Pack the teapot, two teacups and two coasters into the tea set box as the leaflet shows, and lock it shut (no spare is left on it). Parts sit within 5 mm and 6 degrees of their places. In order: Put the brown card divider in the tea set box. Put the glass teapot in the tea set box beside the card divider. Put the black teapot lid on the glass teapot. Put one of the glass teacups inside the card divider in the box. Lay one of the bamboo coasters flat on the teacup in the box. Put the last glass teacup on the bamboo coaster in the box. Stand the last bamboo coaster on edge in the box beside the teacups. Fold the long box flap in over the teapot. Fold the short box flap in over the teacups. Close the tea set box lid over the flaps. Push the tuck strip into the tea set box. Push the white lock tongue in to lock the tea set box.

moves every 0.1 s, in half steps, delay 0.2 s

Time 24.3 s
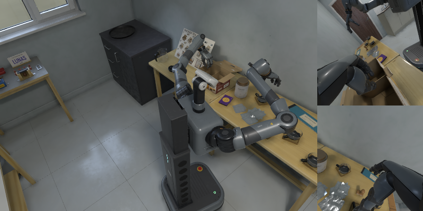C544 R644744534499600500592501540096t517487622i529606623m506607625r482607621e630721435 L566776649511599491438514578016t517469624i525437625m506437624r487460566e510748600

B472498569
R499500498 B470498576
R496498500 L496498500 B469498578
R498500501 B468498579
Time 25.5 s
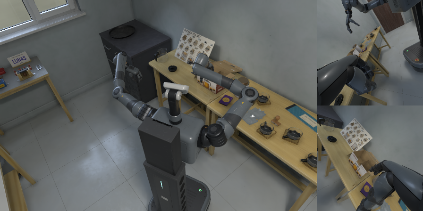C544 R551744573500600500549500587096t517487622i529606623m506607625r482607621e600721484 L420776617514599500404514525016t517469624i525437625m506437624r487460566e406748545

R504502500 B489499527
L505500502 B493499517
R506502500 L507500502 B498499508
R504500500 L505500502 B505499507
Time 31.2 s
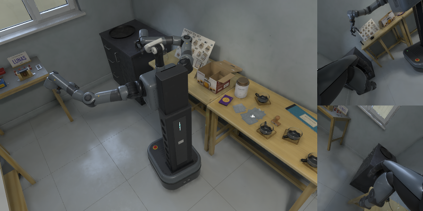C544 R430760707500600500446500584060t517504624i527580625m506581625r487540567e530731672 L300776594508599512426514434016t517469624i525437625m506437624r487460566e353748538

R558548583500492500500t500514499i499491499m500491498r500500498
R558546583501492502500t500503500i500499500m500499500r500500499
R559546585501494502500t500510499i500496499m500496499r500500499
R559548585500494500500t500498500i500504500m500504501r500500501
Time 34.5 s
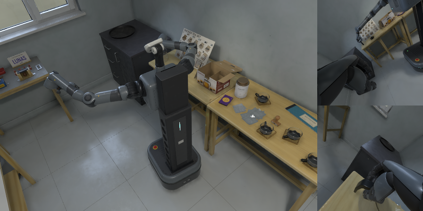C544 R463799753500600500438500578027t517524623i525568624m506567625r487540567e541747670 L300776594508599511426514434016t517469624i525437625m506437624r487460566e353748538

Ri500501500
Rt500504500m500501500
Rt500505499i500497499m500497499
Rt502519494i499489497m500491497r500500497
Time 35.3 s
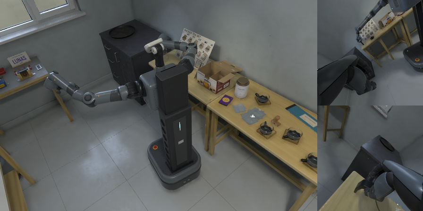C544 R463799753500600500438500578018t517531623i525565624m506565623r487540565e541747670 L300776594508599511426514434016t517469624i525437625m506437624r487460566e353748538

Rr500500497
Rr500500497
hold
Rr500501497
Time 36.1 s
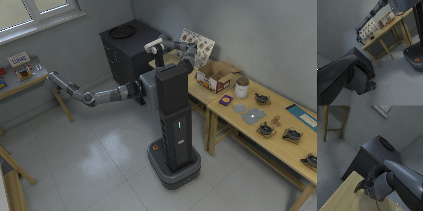C544 R463798753500600500438500579017t517532622i525565624m506565623r487541558e541747670 L300776594508599511426514434016t517469624i525437625m506437624r487460566e353748538

R500438487
R503422463e530462493
R507412440e542456487
R510406430e548454480
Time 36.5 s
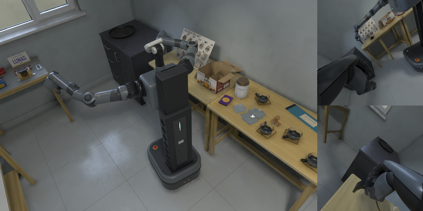C544 R462790752500600500438500579017t516532622i525565624m506566624r487542557e542744670 L300776594508599511426514434016t517469624i525437625m506437624r487460566e353748538

R510410428
R507410427499500498500
R506408430
R508408429t506531486m500485493r500501499
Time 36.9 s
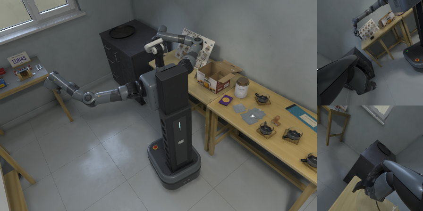C544 R464769736500600500438500579017t516532622i525565624m506566624r487542557e552735666 L301776594508599511426514434016t517469624i525437625m506437624r487460566e353748538

R510410428
R507416433
R506426442
R504446460
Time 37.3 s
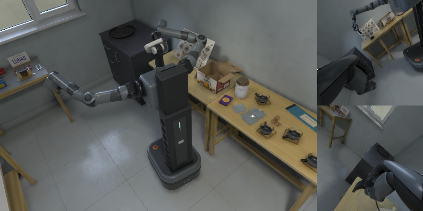C544 R466750721500600500438500579017t516532622i525565624m506566624r486543556e558728662 L301776594508599511426514434016t517469624i525437625m506437624r487460566e353748538

R502466476
R500484489
hold
hold
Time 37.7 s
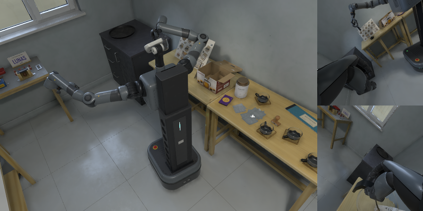C544 R467740713500600499438500579017t516532622i525565624m506566624r486543556e560724660 L300776594508599511426514434016t517469624i525437625m506437624r487460566e353748538

hold
R501498497 B500500498
B500500493
B500500485
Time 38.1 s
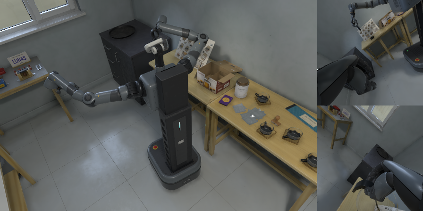C544 R467740713500600499438501579017t516532622i525565624m506566624r486543556e560723660 L300776594508599511426514434016t517469624i525437625m506437624r487460566e353748538

Rt507531486 B500500477
R503498501 L503498501 B500500470
R503498501 B499500463
L501500502 B499500456
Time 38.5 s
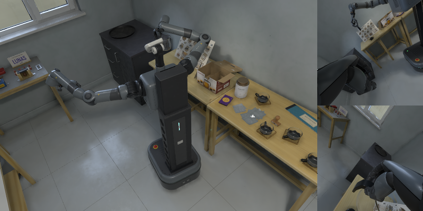C544 R472740714500600499441501581017t516532622i525565624m506566624r486543556e564723657 L302776600509599511424514437016t517469624i525437625m506437624r487460566e353748543

R504498499 B499500450
B500500445
R502498499 L503498501 B500500439
B499500434
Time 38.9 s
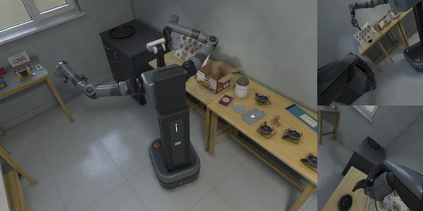C544 R496740713500600499454501589017t518532623i525565624m506565623r486543556e576723646 L311776627510599510415514449016t517469624i525437625m506437624r487460566e352748559

B499500429
B499500426
R501498497501502497500 B499500422
R502498499 L501500502 B499500419
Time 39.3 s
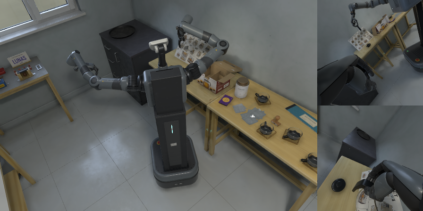C544 R528740707500600499472501596017t518532623i525565624m506565623r486543556e592723626 L329776660512599508407514467016t517469624i525437625m506437624r487460566e356748584

B500500417
B500500415
B499500415
B499500415
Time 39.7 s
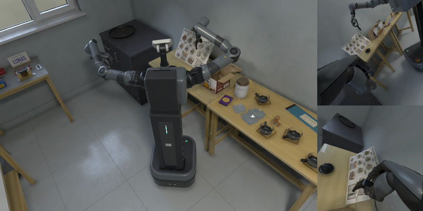C544 R564740692500600499497501600017t518532623i525565624m506565623r486543556e606723598 L359776694513599504401514490016t517469624i525437625m506437624r487460566e366748614

Rt504531486 B499500416
B499500417
B499500419
B499500421
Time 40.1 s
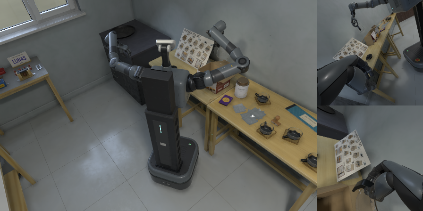C544 R596740667500600499522501597017t518532623i525565624m506565623r486543556e613723565 L398776720514599501402514515016t517469624i525437625m506437624r487460566e385748641

B499500426
B499500430
L497500499 B500500434
L497500499 B500500438
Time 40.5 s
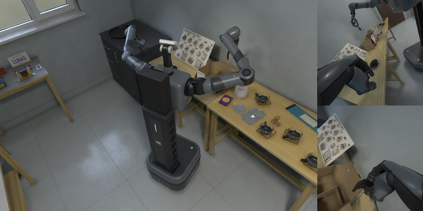C544 R618740638500600499544501590017t517532623i525565624m506565623r486543556e611723534 L438776735514599498408514537016t517469624i525437625m506437624r487460566e408748661

B499500445
R498498501 B499500451
L496498500 B500500457
B500500464
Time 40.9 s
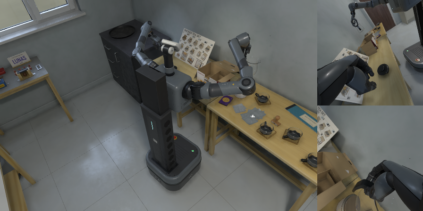C544 R630740615500600499558501581017t517532623i525565624m506565623r486543556e605723511 L468776740513599495415514551016t517469624i525437625m506437624r487460566e429748673

R499498503 B499500472
Re497492499 L497500499 B499500479
R496496501 L496500500 B500500486
R496496501500498500500 L496500500 B500500493
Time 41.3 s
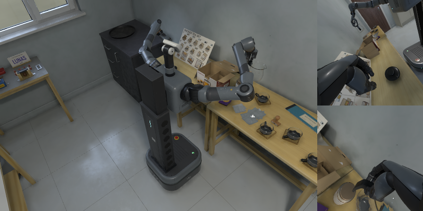C544 R636740597500600499567501574017t517532623i525565624m506565623r486543556e600723497 L490776740512599494422514561016t517469624i525437625m506437624r487460566e443748679

hold
L498500501
R500496500499500498500
hold
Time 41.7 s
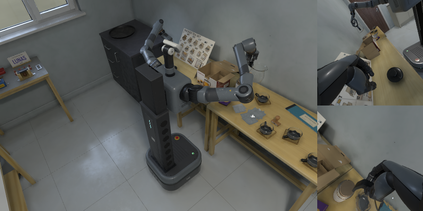C544 R637740594499600500568501573017t517532623i525565624m506565623r486543556e598722494 L493776740512599494423514563016t517469624i525437625m506437624r487460566e446748680

hold
R490500508499494498500
R475504518499486498500
R454512536499474498500
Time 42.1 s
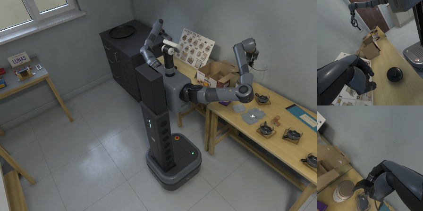C544 R637740594500600500568501573017t517532623i525565624m506565623r486543556e598722494 L493776740513599494423514563016t517469624i525437625m506437624r487460566e446748680

R436516552499464498500
R421520563499456498500
R414524568499452496500
R411524569499448496500e517510545
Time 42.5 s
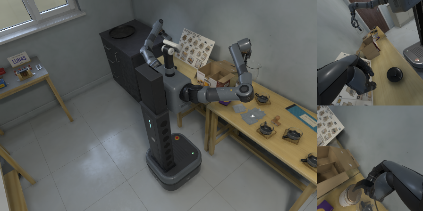C544 R626743603501600499551500586017t517532623i525565624m506565623r486543556e599724497 L493776740513599494423514563016t517469624i525437625m506437624r487460566e446748680

R411524569499448498500e516508556
R412522569501450497500
R411522569501450497500
R413522571501450497500
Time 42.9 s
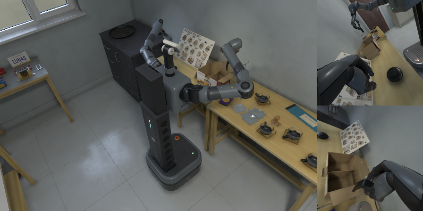C544 R609748617503600499519500598017t517532623i525565624m506565623r486543556e603726507 L493776740513599494423514563016t517469624i525437625m506437624r487460566e446748680

R413522571501450497500t504530487m500485493
R412524569501450497500
R414522568503450497500e496514581
R419520564503454497500e489510581
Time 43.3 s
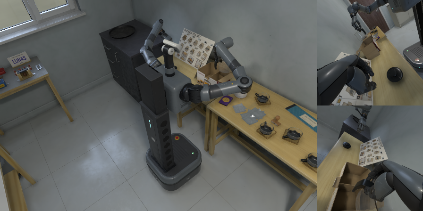C544 R590753632505600501481500598017t517532623i525565624m506565623r486543556e605731523 L493776740513599494423514563016t517469624i525437625m506437624r487460566e446748680

R429518556503460497500e487510573
R448514538502470499500e488512554
R470506522502482499500e491506533
R486500509502492499500e496502512
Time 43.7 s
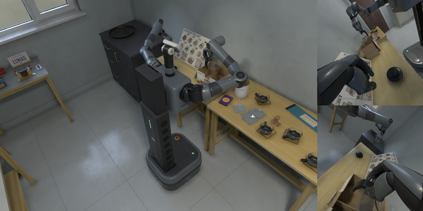C544 R571759648506600504447499585017t517532623i525565624m506565624r486543556e603734541 L493776740513599494423514563016t517469624i525437625m506437624r487460566e446748680

Re499496503
hold
hold
R500500500502500499500
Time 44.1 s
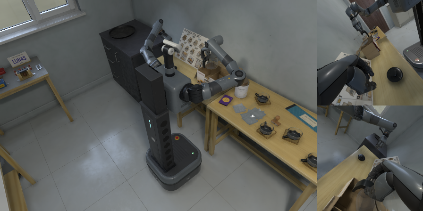C544 R568759650505600505442499581017t517532623i525565624m506565624r486543556e602734546 L493776740513599494423514563016t517469624i525437625m506437624r487460566e446748680

hold
R501502497503502497500
R499510496507502495500
R497522497507502495500
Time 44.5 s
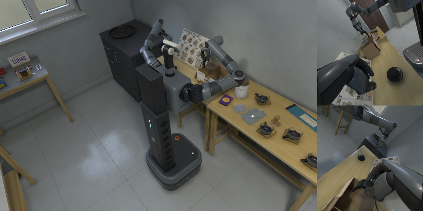C544 R568760650505600506442499581017t517532623i525565624m506565624r486543556e602734545 L493776740513599494423514563016t517469624i525437625m506437624r487460566e446748680

R497530499505502496500
R500534500
R500536500
R498534501
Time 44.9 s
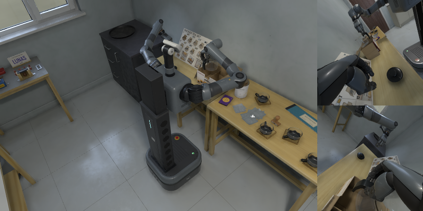C544 R568764650508599509443497582017t517532623i525565624m506565624r486543556e603737543 L493776740513599494423514563016t517469624i525437625m506437624r487460566e446748680

R496530501
R497528503
R497532503
R498538501
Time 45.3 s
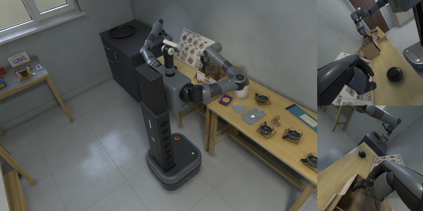C544 R568773650508599509443497582017t517532623i525565624m506565624r486543556e603740542 L493776740513599494423514563016t517469624i525437625m506437624r487460566e446748680

R500544500
R499548498
R499548498e499518498
R497550499e499516498
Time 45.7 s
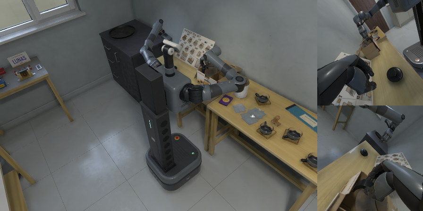C544 R568782651508599509443497582017t517532623i525565624m506565624r486543556e603745542 L493776740513599494423514563016t517469624i525437625m506437624r487460566e446748680

R498548501
R500544500
R499536498
R499526498
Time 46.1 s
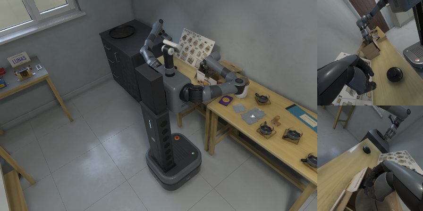C544 R568793651508599509443497582017t517532623i525565624m506565624r486543556e603749542 L493776740513599494423514563016t517469624i525437625m506437624r487460566e446748680

R499518498
R499512498t502516495i499490497m500492497
R499510498500500500500t500499500i500499500m500499500
Ri500501500m500501500
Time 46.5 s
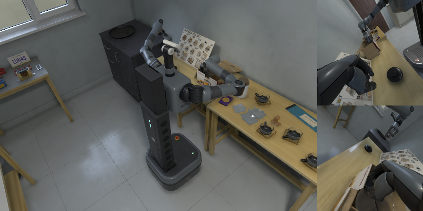C544 R568798650508599509443497582017t517532623i525565624m506565624r486543556e603752541 L493776740513599494423514563016t517469624i525437625m506437624r487460566e446748680

Rt500499500i500502500m500502500
Rt500499500i500502500m500503500
Rt500498500i500503500m500503500
Rt500491500i501507500m500507500r500498504
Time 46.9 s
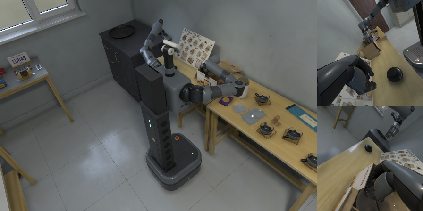C544 R568799650508599509443497582022t517529623i525567625m506567624r486543556e603753541 L493776740513599494423514563016t517469624i525437625m506437624r487460566e446748680

Rt500492500r500499505
Ri500503500m500503500r500499505
Rm500501501r500499506
Rt500500501r500499505
